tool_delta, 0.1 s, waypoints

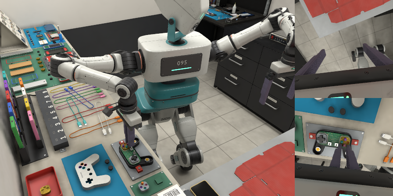R -70 717 713, 0 100 0, -49 0 87, 15. L 540 591 842, 0 100 0, -96 0 -29, 128. Base. Camera 766, 0 57 82, 100 0 0

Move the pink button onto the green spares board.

R500500499500500500496 B500500500
